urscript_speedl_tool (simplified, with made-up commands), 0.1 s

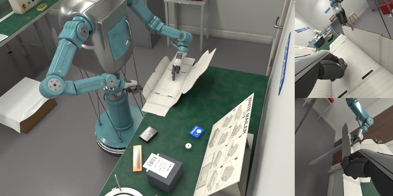R -171 1040 1094, 23 97 -10, 76 -11 64, 0, tips 34 79 93, 22 106 124, 5 40 64. L 73 1071 1300, -2 100 -9, 39 9 92, 0, tips 33 -79 92, 20 -103 125, 5 -40 64. Base. Camera 1880, -7 69 72, 99 10 0

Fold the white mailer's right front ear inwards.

right: speedl(in_tool([-0.117, 0.058, 0.002, -0.03, 0.36, 0.03]), a=5)
right: rq_move(255)
right: set_thumb([0.000, 0.000, 0.000])
right: set_index([0.000, 0.000, 0.000])
right: set_middle([0.000, 0.000, 0.000])
left: speedl(in_tool([0.000, 0.000, 0.000, 0.00, 0.00, 0.00]), a=5)
left: rq_move(255)
left: set_thumb([0.000, 0.000, 0.000])
left: set_index([0.000, 0.000, 0.000])
left: set_middle([0.000, 0.000, 0.000])
set_base([0.000, 0.000, 0.00])
